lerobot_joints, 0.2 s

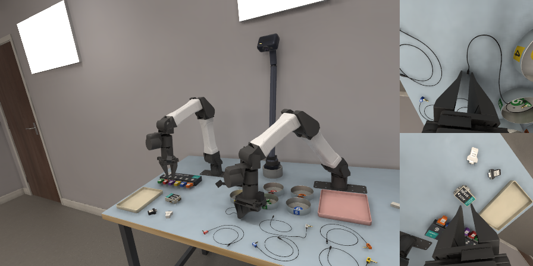R joints -18 2 104 66 90 111, 385 -362 918, 13 -3 -99, 76 -64 12, 19. L joints 39 38 79 57 92 118, 405 -26 814, 10 -4 -99, -97 20 -11, 19. Camera 1146 305 1361, -82 -52 -24, -50 86 -14
{"right_j1.pos": -18.1, "right_j2.pos": 1.9, "right_j3.pos": 104.3, "right_j4.pos": 66.3, "right_j5.pos": 89.5, "right_j6.pos": 111.5, "right_grip.pos": 26, "left_j1.pos": 39.4, "left_j2.pos": 37.9, "left_j3.pos": 79.0, "left_j4.pos": 57.1, "left_j5.pos": 92.0, "left_j6.pos": 117.9, "left_grip.pos": 25}

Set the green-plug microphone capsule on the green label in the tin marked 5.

{"right_j1.pos": -18.1, "right_j2.pos": 1.9, "right_j3.pos": 104.3, "right_j4.pos": 66.3, "right_j5.pos": 89.5, "right_j6.pos": 111.5, "right_grip.pos": 26, "left_j1.pos": 39.4, "left_j2.pos": 38.5, "left_j3.pos": 74.0, "left_j4.pos": 60.5, "left_j5.pos": 92.0, "left_j6.pos": 113.2, "left_grip.pos": 25}
